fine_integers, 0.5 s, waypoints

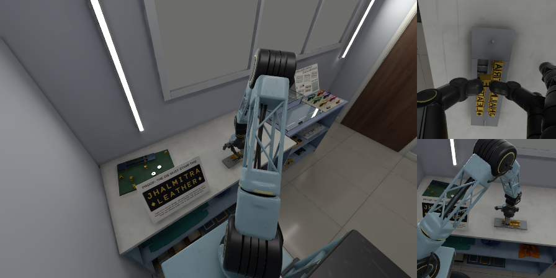R 556 -393 869, 0 0 -100, 100 7 0, 8, tips 0 -17 158, 30 96 176, 0 14 161, -30 96 176. Base. Camera 10 159 1731, 62 -37 -69, -52 -86 0
55634,-39348,86877,-21453,-22914,-23,825,0,-1714,15825,3034,9586,17597,0,1441,16070,-3034,9577,17604,0,0,0

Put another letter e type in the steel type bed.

54918,-40565,86460,-21663,-22755,55,0,0,-1305,15619,3034,9550,17560,0,845,15769,-3034,9583,17618,23,-3,-2
